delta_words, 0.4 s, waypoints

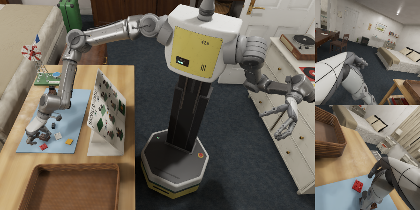R -546 1014 676, -2 100 -3, -72 -4 -69, 25, tips 15 21 122, 17 79 123, 7 47 80, -11 44 71. L 523 707 599, -78 59 -20, -20 6 98, 104, tips 9 10 133, 25 -112 135, 6 -113 135, -11 -113 131. Camera 1066, 5 72 69, 100 -7 0

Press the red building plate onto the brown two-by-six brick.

R right 2 down 14 near 11 tipaway 2 ccw 1 tipright 1 close 1t500501500i500500499m500500500r500500500 L up 1 away 2 tipaway 0t500500500
